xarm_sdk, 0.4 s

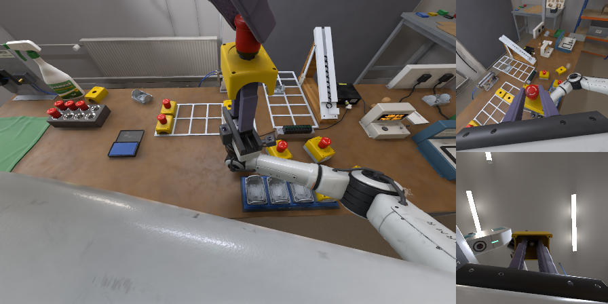R 363 37 426, 1 1 100, 87 50 -1, 25. L 361 40 481, 54 -46 -71, -64 -77 1, 35. Base. Head 13 57. Camera 138 15 546, 53 12 -84, 22 -98 0
right.set_servo_cartesian([363.2, 37.5, 426.2, -0.7, 0.0, -60.1])
right.set_gripper_position(169)
left.set_servo_cartesian([361.3, 40.2, 481.2, 178.9, -45.2, -38.7])
left.set_gripper_position(235)
base.move(0.0, 0.0, 0.0)
head.move(12.5, 57.3)

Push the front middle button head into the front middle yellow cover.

right.set_servo_cartesian([363.3, 37.7, 425.9, -0.7, 0.0, -60.1])
right.set_gripper_position(99)
left.set_servo_cartesian([361.2, 40.7, 481.0, 178.9, -45.1, -38.8])
left.set_gripper_position(335)
base.move(0.0, 0.1, 0.0)
